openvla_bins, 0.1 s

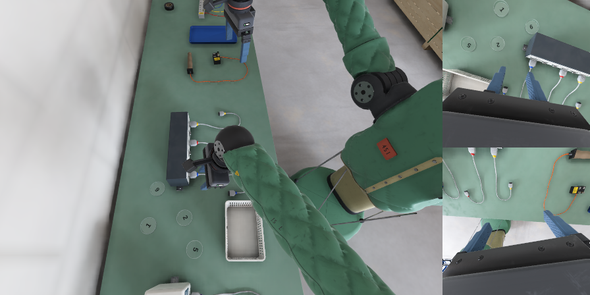R 48 -330 675, -1 46 89, -35 -83 43, 110. L -52 92 616, -39 46 80, -14 -88 45, 44. Camera 764, 1 -46 -89

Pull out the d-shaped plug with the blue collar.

128 128 128 128 128 128 255 128 123 143 128 124 134 79
